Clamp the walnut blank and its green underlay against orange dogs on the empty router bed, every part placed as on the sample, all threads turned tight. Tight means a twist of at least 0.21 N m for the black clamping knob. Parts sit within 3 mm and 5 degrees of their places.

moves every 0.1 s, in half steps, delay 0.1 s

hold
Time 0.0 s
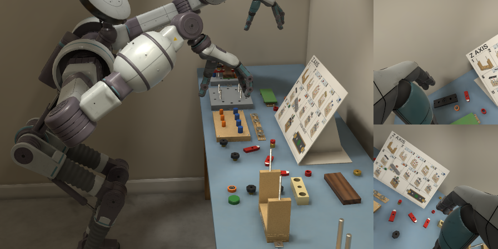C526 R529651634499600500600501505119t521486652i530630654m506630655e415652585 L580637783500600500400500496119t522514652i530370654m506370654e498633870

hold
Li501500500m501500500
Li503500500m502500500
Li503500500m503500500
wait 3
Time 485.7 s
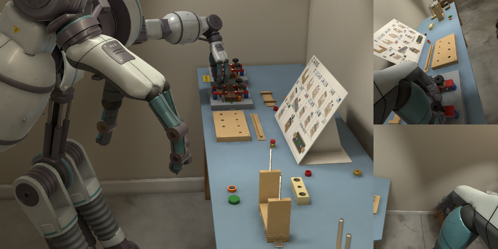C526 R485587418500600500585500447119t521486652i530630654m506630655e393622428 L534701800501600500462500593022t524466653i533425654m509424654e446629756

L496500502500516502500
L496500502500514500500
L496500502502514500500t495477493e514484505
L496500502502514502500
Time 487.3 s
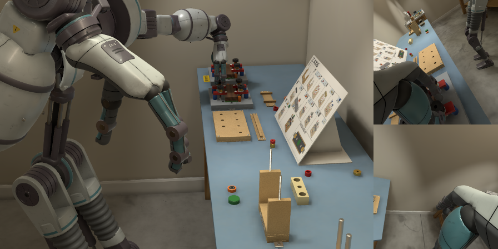C526 R485587418500600500585500447119t521486652i530630654m506630655e393622428 L535701800501600499496501600021t525465653i535425655m508424654e457624757

L496498500502512502500t491478493
hold
Lt491478492i497511496
Lt495486496i498507498m500508497
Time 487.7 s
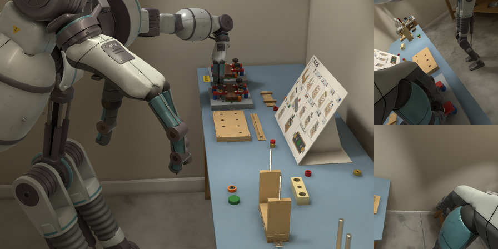C526 R484587418500600500585500448119t521486652i530630654m506630655e393622428 L534701800501600500501500600020t523465653i534427654m508423654e458623757

Lt499497499i500501499m500502499
Lt501500500i501500500m500501500
Lt500501500i500499500m500499500
hold
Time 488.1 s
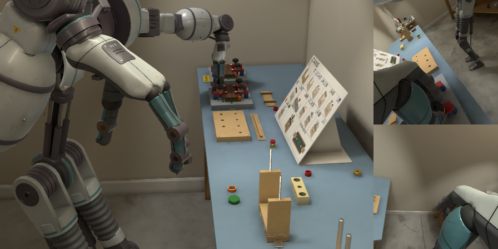C526 R485587418500600500585500448119t521486652i530630654m506630655e393622428 L534701800500600500501500600024t525467653i535424655m508421654e458623757

L500500502t499501500i500499500m500499500
Lt499504500i500497500m500497500
Lt498508500i500489500m500492500
Lt498507500i499487499m501489499
Lt498503500i499491500m501494500
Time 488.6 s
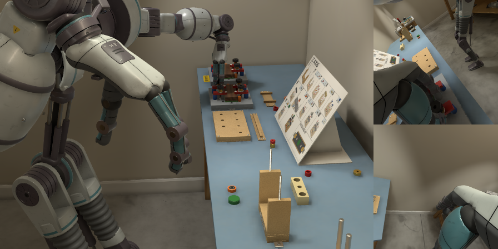C526 R485587418500600500585500448119t521486652i530630654m506630655e393622428 L534701800500600500501500600037t524473653i535417655m508415654e458623757

Lt498499500i499497500
hold
hold
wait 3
L500482500t500501500
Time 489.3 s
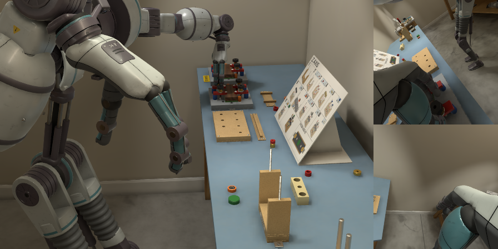C526 R485587418500600500585500447119t521486652i530630654m506630655e393622428 L534701800500600500501500600042t521473653i534411654m509411654e458623757

L500464500
L494446499
L484440498
L468432499e451490509
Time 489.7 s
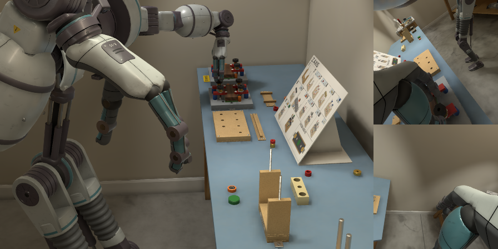C526 R485587418500600500585500447119t521486652i530630654m506630655e393622428 L533693800501600500501500600042t521473653i534411654m509411654e454621758

L452428501e437492508
L438426502
L432428501
L432434499498500502500e433484506
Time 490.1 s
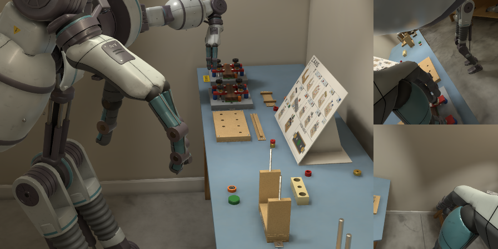C526 R485587418500600500585500448119t521486652i530630654m506630655e393622428 L523678800501600501501499600042t521474653i534411654m509411654e440621759

L436446500e435464508
Re500498500 L448460499e447458507
L462476498e465476505
L480492500500500504500
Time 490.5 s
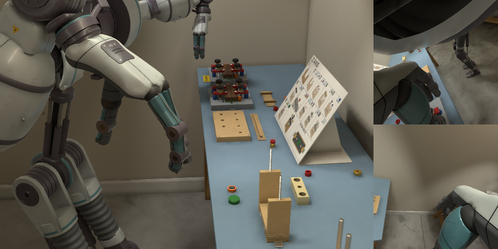C526 R484587418500600500585500447119t521486652i530630654m506630655e393622428 L511667800501600500502500600042t521474653i534411654m509411654e428614760

L494498501
hold
hold
hold
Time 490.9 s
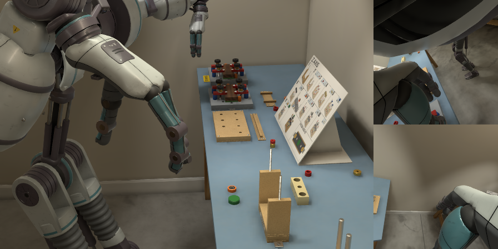C526 R485587418500600500585500447119t521486652i530630654m506630655e393622428 L509667800499600500501500600042t521474653i534411654m509411654e428614760

hold
hold
hold
L500500500
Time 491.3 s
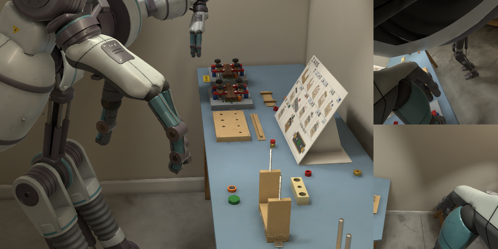C526 R485587418500600500585500447119t521486652i530630654m506630655e393622428 L509667800499600500501500600042t521474653i534411654m509411654e428614760

hold
hold
hold
hold
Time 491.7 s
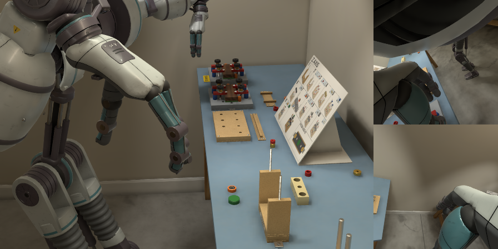C526 R485587418500600500585500448119t521486652i530630654m506630655e393622428 L509667800499600500501500600042t521474653i534411654m509411654e428614760

hold
hold
hold
hold
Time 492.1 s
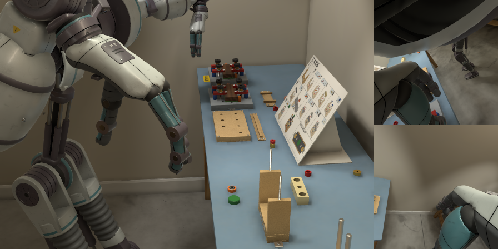C526 R485587418500600500585500448119t521486652i530630654m506630655e393622428 L509667800499600500501500600042t521474653i534411654m509411654e428614760

done
